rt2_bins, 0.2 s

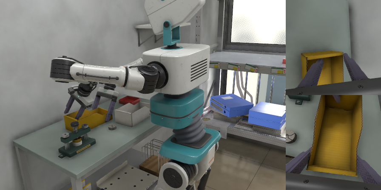R 510 72 878, 4 51 -86, 100 -8 0, 115. L 540 245 943, 55 12 -82, 83 5 56, 62. Base. Camera -530 1041 1476, 57 -76 -32, -81 -59 -4

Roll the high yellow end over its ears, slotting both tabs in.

0 128 126 129 128 128 128 36 128 130 119 128 129 130 132 128 128 128
